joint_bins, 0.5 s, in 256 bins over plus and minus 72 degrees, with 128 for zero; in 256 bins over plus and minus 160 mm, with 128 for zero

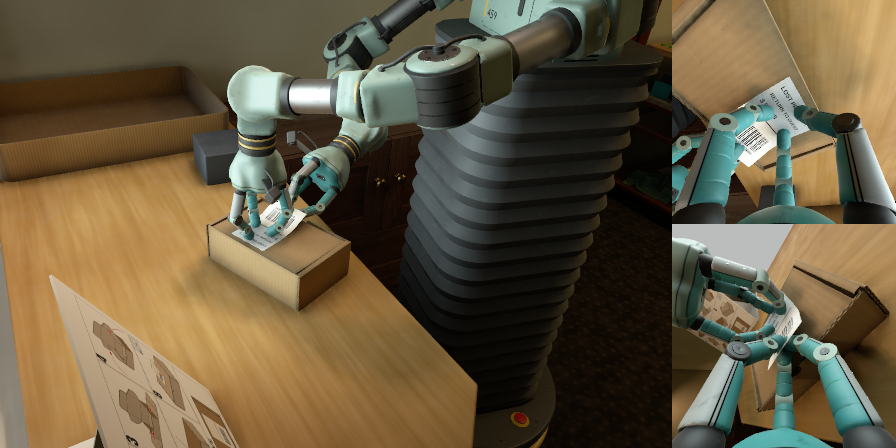R joints 50 14 -94 95 -3 -59 -81, 538 126 932, 75 54 -38, -31 -22 -93, 0, tips 0 -8 146, 5 3 146, -6 4 146. L joints 76 23 -93 65 -126 92 52, 601 170 929, 0 0 -100, 81 59 0, 27, tips 0 22 147, 19 -11 146, -18 -11 146. Torso joints 492. Base. Camera 723 980 1482, -26 -79 -55, -96 27 6

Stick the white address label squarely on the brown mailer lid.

128 128 128 128 128 128 128 18 128 128 128 128 128 128 128 128 128 128 128 128 127 128 128 127 51 128 128 128 128 128 128 127 128 128 128 128 128 128
